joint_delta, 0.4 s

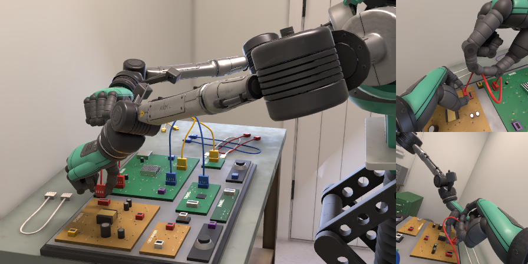R joints 69 2 -64 52 129 -51 -67, 529 212 151, -19 67 -72, 15 74 65, 0, tips 19 39 107, 20 52 109, 6 45 63, -10 43 56, -22 42 51. L joints 101 71 -116 106 66 -26 62, 546 248 68, 5 -41 -91, -100 -8 -2, 8, tips 15 -28 124, 16 -58 125, 7 -44 64, -10 -41 57, -22 -41 52. Torso joints 247. Base. Camera 111 1153 514, 25 -91 -32, -97 -26 0

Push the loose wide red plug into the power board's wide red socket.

R486518507513498492492500t500509495i500491494m500500501r500500500l500500500 L460499500479552603475492t501485496i502514495m500500499r499499499l500499499 B500500500
